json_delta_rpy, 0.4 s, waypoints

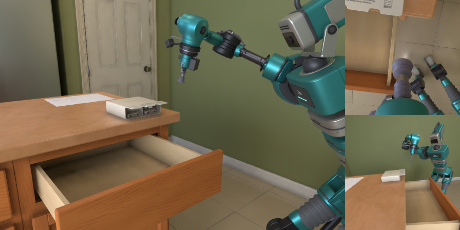R 505 -61 1047, 24 -19 -95, -41 -91 7, 40. Camera 455 845 1156, 9 -97 -25, -100 -9 0

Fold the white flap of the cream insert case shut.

{"arm": {"position": {"x": 115.9, "y": 4.6, "z": -34.6}, "rotation": {"roll": 0.5, "pitch": -8.4, "yaw": -20.6}}}
